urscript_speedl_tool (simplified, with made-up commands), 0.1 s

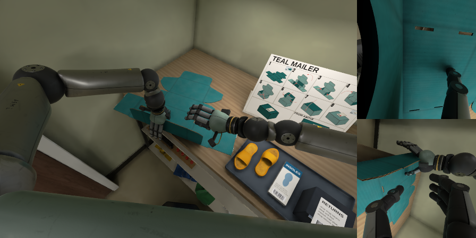R 66 501 360, -76 43 49, -49 -87 1, 55, tips 0 -37 145, 23 36 147, 0 36 146, -23 36 146. L -83 645 429, 4 99 16, 40 -16 90, 126, tips 0 76 145, 23 -74 146, 0 -74 147, -23 -74 147. Base. Head 6 54. Camera 1481, 0 81 58, 100 0 0

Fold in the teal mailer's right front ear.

right: speedl(in_tool([0.068, 0.020, -0.062, -0.27, -0.34, 0.59]), a=5)
right: rq_move(142)
right: set_thumb([0.000, 0.000, 0.000])
right: set_index([0.000, 0.000, 0.000])
right: set_middle([0.000, 0.000, 0.000])
right: set_ring([0.000, 0.000, 0.000])
left: speedl(in_tool([0.000, 0.000, 0.000, 0.00, 0.00, 0.00]), a=5)
left: rq_move(0)
left: set_thumb([0.000, 0.000, 0.000])
left: set_index([0.000, 0.000, 0.000])
left: set_middle([0.000, 0.000, 0.000])
left: set_ring([0.000, 0.000, 0.000])
set_base([0.000, 0.000, 0.00])
set_head([0.00, 0.00])
